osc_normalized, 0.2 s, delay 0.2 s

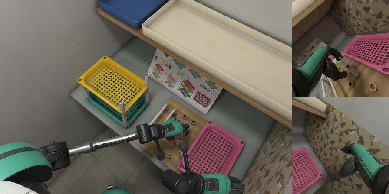R 421 -167 323, 30 -19 -94, 56 -76 33, 96, tips 15 -12 123, 21 106 124, 4 106 125, -13 107 122, -28 104 102. L 525 59 144, 31 -14 -94, -86 38 -34, 48, tips 15 -15 124, 24 -78 126, 6 -78 125, -10 -40 66, -22 -39 60. Camera 170 -72 1094, 36 34 -87, 68 -73 0

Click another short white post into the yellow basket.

[-0.014, 0.018, 0.009, -0.005, -0.004, 0.001, -1.00, 0.000, 0.000, 0.000, 0.000, 0.000, 0.000, 0.000, 0.000, 0.000, 0.000, 0.000, 0.000, 0.000, 0.000, 0.000, 0.000, 0.000, -0.007, 0.000, 0.000, 0.000, -0.02, 0.000, 0.000, 0.000, 0.000, 0.000, 0.000, 0.000, 0.000, 0.000, 0.000, 0.000, 0.000, 0.000, 0.000, 0.000]
